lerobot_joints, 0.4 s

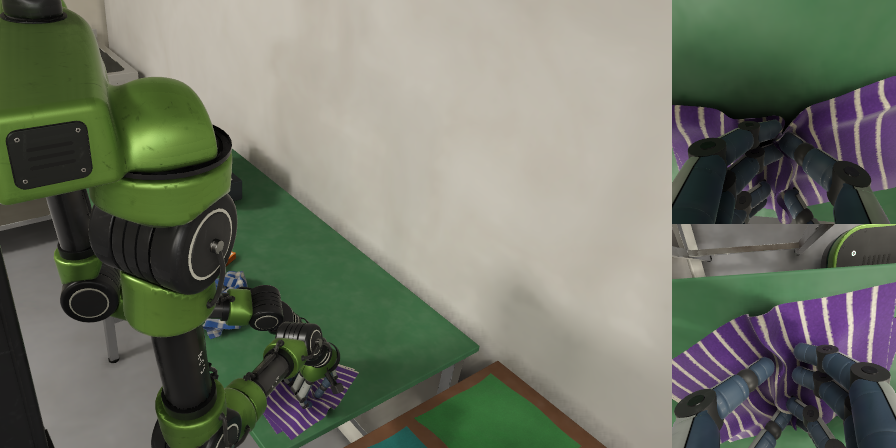R joints -29 0 82 -18 -44 -141, 478 -12 23, 0 12 -99, -100 -2 0, 16, tips 0 -17 145, 12 17 146, -12 14 146. L joints -23 -3 84 -15 -43 -146, 478 59 19, 1 -12 -99, 100 3 1, 0, tips 0 4 145, 12 -10 145, -12 -6 147. Torso joints 813. Base. Camera -133 -765 1071, 55 66 -52, 80 -60 9
{"right_j1.pos": -28.8, "right_j2.pos": 0.0, "right_j3.pos": 82.0, "right_j4.pos": -17.9, "right_j5.pos": -44.4, "right_j6.pos": -141.1, "right_grip.pos": 13, "right_thumb_x.pos": 0.0, "right_thumb_y.pos": -17.5, "right_thumb_z.pos": 144.7, "right_index_x.pos": 11.5, "right_index_y.pos": 17.2, "right_index_z.pos": 145.9, "right_middle_x.pos": -11.5, "right_middle_y.pos": 13.9, "right_middle_z.pos": 145.6, "left_j1.pos": -22.8, "left_j2.pos": -2.9, "left_j3.pos": 84.4, "left_j4.pos": -15.4, "left_j5.pos": -42.7, "left_j6.pos": -145.5, "left_grip.pos": 0, "left_thumb_x.pos": 0.0, "left_thumb_y.pos": 4.0, "left_thumb_z.pos": 145.0, "left_index_x.pos": 11.5, "left_index_y.pos": -10.4, "left_index_z.pos": 145.3, "left_middle_x.pos": -11.5, "left_middle_y.pos": -6.4, "left_middle_z.pos": 147.0, "t1.pos": 812.5, "forward.pos": 0.0, "left.pos": 0.0, "turn_left.pos": 0.0}

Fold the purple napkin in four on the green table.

{"right_j1.pos": -28.8, "right_j2.pos": 0.0, "right_j3.pos": 82.7, "right_j4.pos": -17.7, "right_j5.pos": -45.1, "right_j6.pos": -141.4, "right_grip.pos": 24, "right_thumb_x.pos": 0.0, "right_thumb_y.pos": -24.5, "right_thumb_z.pos": 145.7, "right_index_x.pos": 11.5, "right_index_y.pos": 23.2, "right_index_z.pos": 146.9, "right_middle_x.pos": -11.5, "right_middle_y.pos": 22.9, "right_middle_z.pos": 147.3, "left_j1.pos": -22.9, "left_j2.pos": -2.9, "left_j3.pos": 83.8, "left_j4.pos": -15.8, "left_j5.pos": -42.3, "left_j6.pos": -145.2, "left_grip.pos": 0, "left_thumb_x.pos": 0.0, "left_thumb_y.pos": -24.1, "left_thumb_z.pos": 126.3, "left_index_x.pos": 11.5, "left_index_y.pos": 8.8, "left_index_z.pos": 135.6, "left_middle_x.pos": -11.5, "left_middle_y.pos": 17.6, "left_middle_z.pos": 133.7, "t1.pos": 812.4, "forward.pos": 0.0, "left.pos": -0.1, "turn_left.pos": 0.0}
